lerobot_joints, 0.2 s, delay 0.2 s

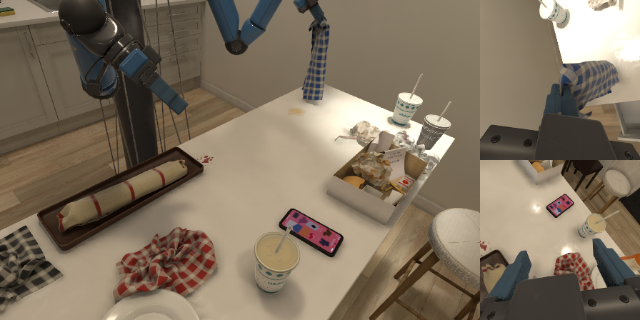R joints 26 24 118 43 -108 -69, 581 -300 1237, 61 42 -67, 78 -46 42, 94. L joints 40 18 138 0 -111 -77, 439 514 1258, 54 45 -71, -39 -61 -69, 4. Torso joints 809. Base. Camera 1043 -650 1560, -49 61 -63, 73 67 9
{"right_j1.pos": 26.0, "right_j2.pos": 24.2, "right_j3.pos": 118.4, "right_j4.pos": 42.8, "right_j5.pos": -108.1, "right_j6.pos": -68.5, "right_grip.pos": 100, "left_j1.pos": 39.9, "left_j2.pos": 18.1, "left_j3.pos": 138.4, "left_j4.pos": 0.2, "left_j5.pos": -111.5, "left_j6.pos": -77.4, "left_grip.pos": 4, "t1.pos": 809.0, "forward.pos": 0.0, "left.pos": 0.0, "turn_left.pos": 0.0}

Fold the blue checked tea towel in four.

{"right_j1.pos": 26.0, "right_j2.pos": 24.2, "right_j3.pos": 118.4, "right_j4.pos": 42.8, "right_j5.pos": -108.1, "right_j6.pos": -68.5, "right_grip.pos": 100, "left_j1.pos": 48.5, "left_j2.pos": 16.6, "left_j3.pos": 139.0, "left_j4.pos": -0.3, "left_j5.pos": -110.6, "left_j6.pos": -78.4, "left_grip.pos": 2, "t1.pos": 809.0, "forward.pos": 0.0, "left.pos": 0.2, "turn_left.pos": 0.0}
